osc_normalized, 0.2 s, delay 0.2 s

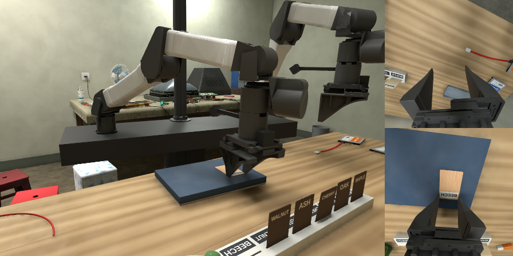R 453 -44 33, -2 0 -100, -7 100 0, 44. L 418 255 136, -2 -1 -100, -58 81 1, 75. Camera 907 -347 254, -90 38 -22, 39 92 0

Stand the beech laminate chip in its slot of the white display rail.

[0.120, -0.087, 0.100, 0.027, -0.167, 0.013, 0.10, 0.000, 0.000, 0.000, 0.000, 0.000, 0.000, -1.00]
